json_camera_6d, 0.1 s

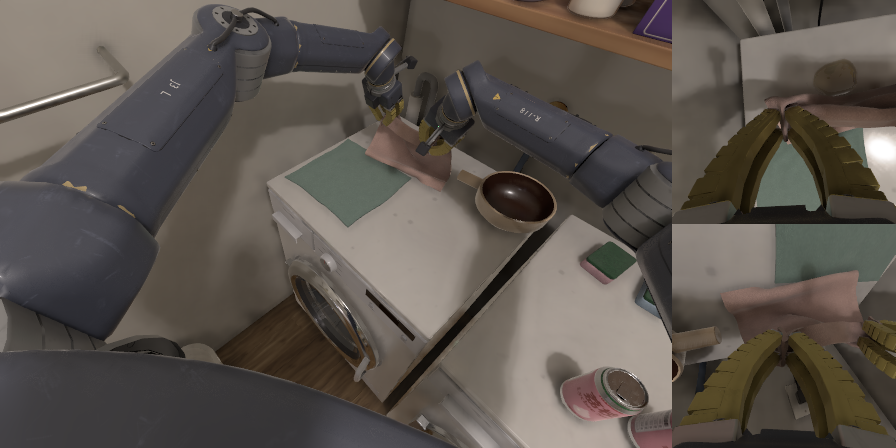R 254 -211 810, 1 16 99, -67 -73 13, 5. L 146 -308 884, 24 24 94, 69 64 -34, 2. Head 21 52. Camera 628, 0 -62 -79
{"right": {"position": [0.254, -0.211, 0.810], "rotation": [-0.743, 0.662, -0.097, -0.669, -0.732, 0.128], "gripper": 0.005}, "left": {"position": [0.146, -0.308, 0.884], "rotation": [0.685, -0.728, 0.007, 0.687, 0.643, -0.339], "gripper": 0.002}, "head": [0.368, 0.907]}

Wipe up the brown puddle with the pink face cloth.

{"right": {"position": [0.272, -0.212, 0.848], "rotation": [-0.748, 0.659, -0.081, -0.663, -0.739, 0.117], "gripper": 0.007}, "left": {"position": [0.166, -0.308, 0.922], "rotation": [0.669, -0.741, -0.056, 0.692, 0.648, -0.318], "gripper": 0.002}, "head": [0.368, 0.907]}
